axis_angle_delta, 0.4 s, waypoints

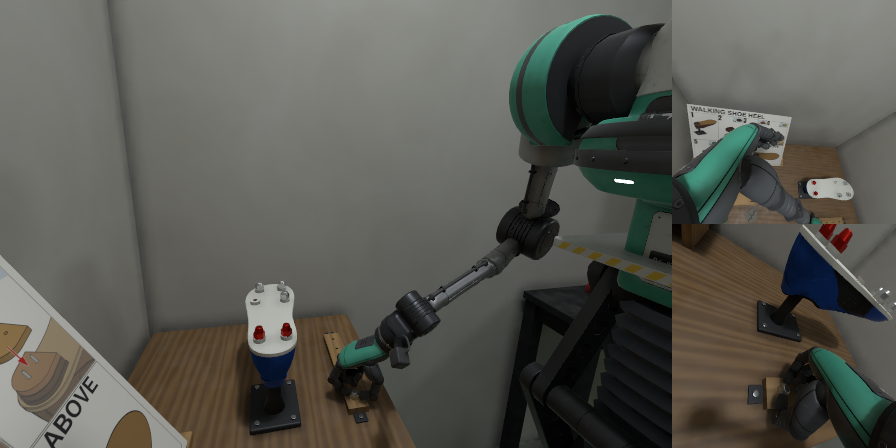R 345 -251 11, 0 0 -100, 86 -50 0, 6, tips 17 31 107, 18 62 109, 7 43 74, -10 40 66, -21 39 60. L 498 30 646, -4 -73 -68, -93 -22 29, 96, tips 15 12 123, 21 -106 124, 4 -106 125, -13 -107 122, -28 -104 102. Base. Camera 514 262 494, -23 -94 -24, -97 23 2

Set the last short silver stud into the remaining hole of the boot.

right position: -0.2 0.2 -0.2; rotation: 0.28 0.88 0.39 0.2; gripper: 0.3; thumb: 0.1 0.3 -0.2; index: 0.1 -0.4 -0.2; middle: 0.0 0.0 -0.1; ring: 0.0 0.0 -0.2; little: 0.0 0.0 -0.1
left position: 0.1 0.0 0.0; rotation: 0.47 0.76 0.45 0.2
base: 0.0 0.0 0.0
